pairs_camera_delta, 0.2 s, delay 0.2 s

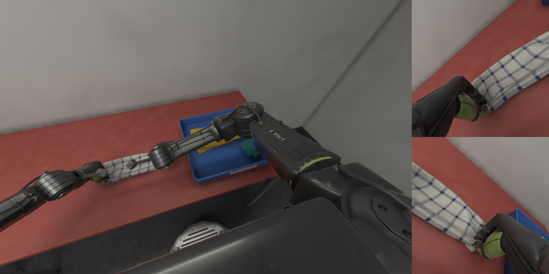R -188 113 659, 0 63 77, -31 -74 60, 0, tips 15 37 124, 21 49 125, 5 50 125, -13 47 121, -28 49 109. L -433 177 605, 0 64 77, 31 73 -60, 0, tips 15 -35 125, 21 -49 125, 4 -51 125, -13 -47 121, -28 -49 109. Base. Camera 608, 0 -62 -78

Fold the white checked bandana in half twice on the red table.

R: position x=+0 y=+0 z=+0 rotation rx=+0.0 ry=+0.1 rz=+0.0 thumb thumb_x=+3 thumb_y=+20 thumb_z=-8 index index_x=-1 index_y=-11 index_z=-5 middle middle_x=+0 middle_y=-5 middle_z=-2 little little_x=+0 little_y=+1 little_z=+0 | L: position x=+0 y=+2 z=+3 rotation rx=+3.3 ry=-0.6 rz=+1.3 thumb thumb_x=+3 thumb_y=-24 thumb_z=-9 index index_x=-2 index_y=+12 index_z=-5 middle middle_x=+1 middle_y=+6 middle_z=-3 ring ring_x=+0 ring_y=+0 ring_z=+0 little little_x=+0 little_y=-1 little_z=+0 | base forward=+0 left=+0 turn_left=+0.0
